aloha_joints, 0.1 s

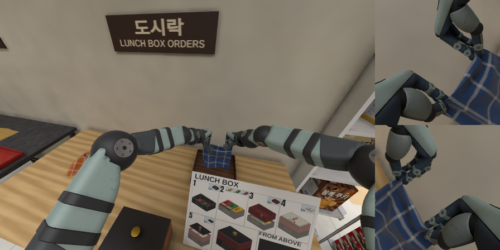R joints 123 27 43 85 28 6 -36, 671 -167 229, 21 6 -98, 97 15 22, 0, tips 13 28 105, 21 38 104, 3 41 105, -10 38 102. L joints 116 -3 41 65 14 2 -32, 689 -65 229, 30 -16 -94, -82 46 -34, 3, tips 11 -34 104, 19 -43 106, 4 -58 104, -11 -45 102. Torso joints 744. Base. Camera 144 4 697, 83 6 -56, 7 -100 0
[2.026, -0.055, 0.707, 1.137, 0.245, 0.037, -0.562, 0.04, 0.011, -0.034, 0.104, 0.019, -0.043, 0.106, 0.004, -0.058, 0.104, -0.011, -0.045, 0.102, 2.144, 0.468, 0.752, 1.481, 0.490, 0.110, -0.635, 0.00, 0.013, 0.028, 0.105, 0.021, 0.038, 0.104, 0.003, 0.041, 0.105, -0.010, 0.038, 0.102, 0.744, 0.000, 0.000, 0.000]

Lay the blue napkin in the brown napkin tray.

[1.954, -0.055, 0.658, 1.074, 0.126, 0.167, -0.632, 0.00, 0.015, -0.045, 0.099, 0.016, -0.031, 0.101, 0.004, -0.058, 0.104, -0.011, -0.046, 0.103, 2.080, 0.399, 0.750, 1.328, 0.451, 0.070, -0.659, 0.00, 0.014, 0.044, 0.100, 0.017, 0.030, 0.101, 0.003, 0.037, 0.103, -0.010, 0.038, 0.102, 0.744, 0.000, 0.000, 0.000]
